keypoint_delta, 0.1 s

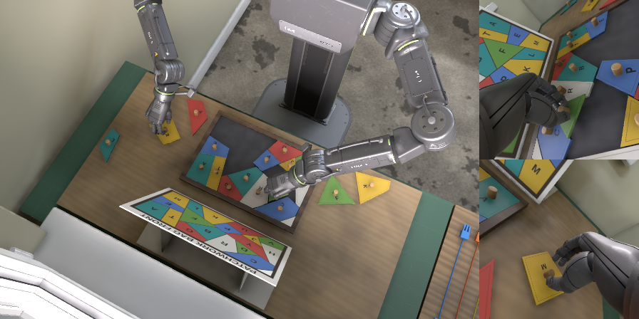R -258 1225 624, 0 100 0, -50 0 -86, 26, tips 12 20 104, 20 59 105, 5 59 105, -8 34 55, -18 33 50. L 92 1225 410, 0 100 0, 99 0 17, 7, tips 13 -29 105, 20 -47 106, 5 -49 105, -8 -31 53, -18 -33 46. Base. Camera 1280, -1 92 38, 100 1 0

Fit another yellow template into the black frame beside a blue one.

R497502501502501505497501497t500500500i500500500m500500500r500499500l500500500 L500502501493500499507500501t501492498i500503499m501503499r500500500l500500500 B500500500
